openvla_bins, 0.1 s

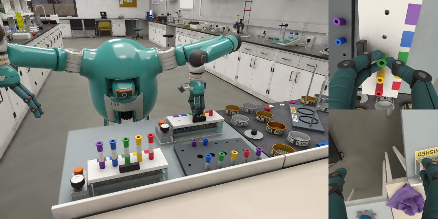R -457 12 668, 0 91 41, 99 -6 14, 126, tips 0 -75 146, 12 74 147, -12 74 147. L 137 13 974, 2 93 37, -34 -34 88, 4, tips 0 11 145, 12 -9 146, -12 -9 146. Camera 527, 1 -91 -41

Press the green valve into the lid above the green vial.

128 128 128 128 128 128 255 128 128 128 128 128 128 128 128 128 128 127 128 128 128 128 0 128 128 128 128 128 128 128 128 128
